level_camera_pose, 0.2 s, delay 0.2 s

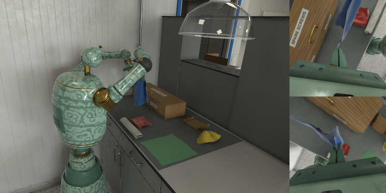R 8 423 1549, 17 97 15, 95 -12 -28, 2. L -86 461 1718, 31 92 -23, -76 10 -64, 2. Base. Camera 1644, 2 34 94, 100 -5 0
R502606637517597515595488472002 L479615680531592477424510436002 B500500500

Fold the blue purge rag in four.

R503608638515598513599486492000 L478614683526595485421512440000
